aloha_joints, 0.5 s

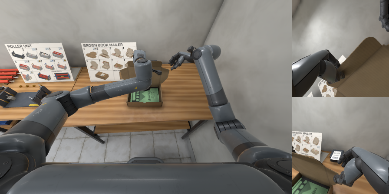R joints 30 27 -6 98 49 -74 35, 669 -169 239, 0 60 -80, 100 0 0, 36, tips 17 21 124, 26 73 125, 6 73 124, -15 74 121. L joints 54 34 -65 101 -8 -85 74, 661 41 267, 53 25 -81, -84 1 -55, 0, tips 15 -38 124, 24 -50 125, 6 -52 124, -13 -53 123. Torso joints 701. Base. Head 0 54. Camera 123 0 646, 59 0 -81, 0 -100 0
[0.945, 0.589, -1.132, 1.771, -0.148, -1.489, 1.289, 0.00, 0.015, -0.038, 0.124, 0.024, -0.050, 0.125, 0.006, -0.052, 0.124, -0.013, -0.053, 0.123, 0.521, 0.472, -0.104, 1.708, 0.861, -1.287, 0.613, 0.37, 0.017, 0.021, 0.124, 0.026, 0.073, 0.125, 0.006, 0.073, 0.124, -0.015, 0.074, 0.121, 0.701, 0.000, 0.000, 0.000, -0.001, 0.944]

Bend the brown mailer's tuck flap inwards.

[0.867, 0.607, -1.264, 1.707, -0.612, -1.446, 1.579, 0.00, 0.023, -0.078, 0.101, 0.022, -0.027, 0.113, 0.006, -0.044, 0.119, -0.012, -0.043, 0.118, 0.521, 0.471, -0.104, 1.708, 0.860, -1.287, 0.613, 0.37, 0.017, 0.021, 0.124, 0.026, 0.073, 0.124, 0.006, 0.073, 0.125, -0.015, 0.073, 0.121, 0.701, 0.000, 0.000, 0.000, -0.002, 0.944]
